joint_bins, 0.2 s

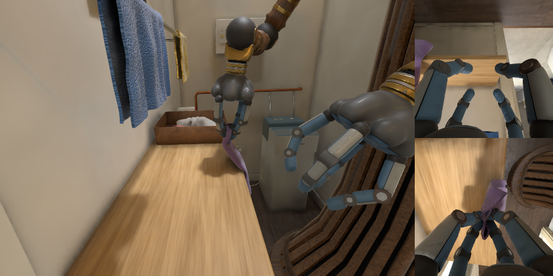R joints 41 36 -107 105 27 -90 -64, 488 6 976, 13 -1 -99, -70 71 -10, 9, tips 0 -13 179, 16 2 182, 2 16 182, -10 -3 178. L joints -36 -53 17 129 -4 -45 -14, 354 305 984, 58 0 -81, -58 71 -41, 70, tips 0 45 179, 45 0 179, 0 -45 179, -45 0 179. Torso joints 667. Base. Camera 534 632 1202, 3 -93 -36, -100 -2 -3

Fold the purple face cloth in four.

121 130 138 117 133 133 121 0 128 128 128 128 128 128 128 128 128 128 128 128 128 128 128 128 128 128 128 92 128 128 128 128 128 128 128 128 128 128 128 128 128 128 128 128
